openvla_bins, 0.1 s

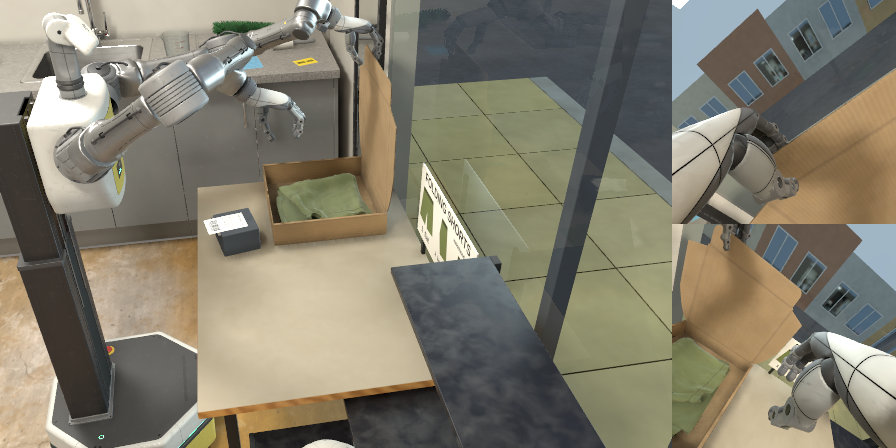R -137 -236 1677, 17 79 58, 97 -24 3, 45, tips 14 20 134, 25 82 135, 6 82 135, -11 82 131. L 95 -496 1925, 31 75 59, -93 36 3, 34, tips 14 -25 134, 25 -76 135, 6 -76 135, -12 -77 132. Base. Camera 1139, 0 -82 -57

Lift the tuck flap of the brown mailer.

128 128 128 128 128 128 111 128 128 128 128 128 128 128 128 128 128 128 128 128 128 128 128 128 128 64 128 127 128 128 130 128 128 130 128 128 129 128 128 128 128
